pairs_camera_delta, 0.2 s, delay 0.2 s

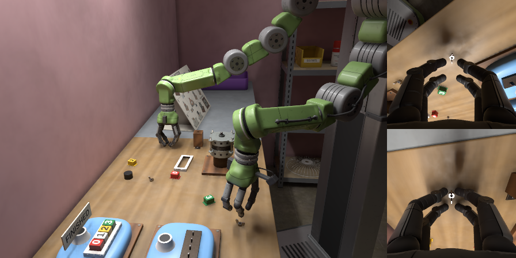R -112 62 1325, 1 96 28, 97 6 -23, 12, tips 19 -14 146, 18 14 147, -18 14 147, -18 -14 147. L 126 212 805, -4 90 43, -64 31 -71, 20, tips 18 18 147, 18 -18 147, -18 -18 146, -18 18 146. Base. Camera 563, -4 -93 -37

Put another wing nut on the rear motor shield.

R: position x=+0 y=+0 z=+0 rotation rx=+0.0 ry=+0.0 rz=+0.1 grip=-12 thumb thumb_x=+0 thumb_y=+6 thumb_z=+0 index index_x=+0 index_y=-7 index_z=+0 middle middle_x=+0 middle_y=-7 middle_z=+0 ring ring_x=+0 ring_y=+7 ring_z=+0 | L: position x=+0 y=+0 z=+0 grip=+1 index index_x=+0 index_y=+0 index_z=+0 middle middle_x=+0 middle_y=+0 middle_z=+0 ring ring_x=+0 ring_y=+0 ring_z=+0 | base forward=+0 left=+0 turn_left=+0.0
